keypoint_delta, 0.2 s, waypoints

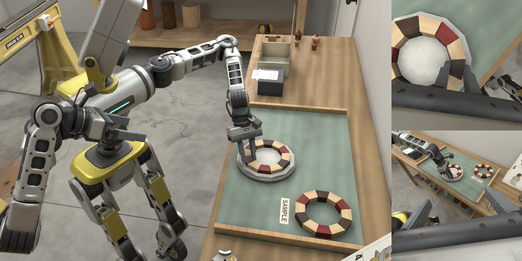R -202 562 718, 78 53 34, 50 -20 -84, 110. L 122 872 913, 13 90 -43, -96 0 -28, 27. Base. Camera 925, -4 63 78, 100 7 0

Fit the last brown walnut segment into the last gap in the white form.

R500500500 L501500499486502498511502505 B500500500
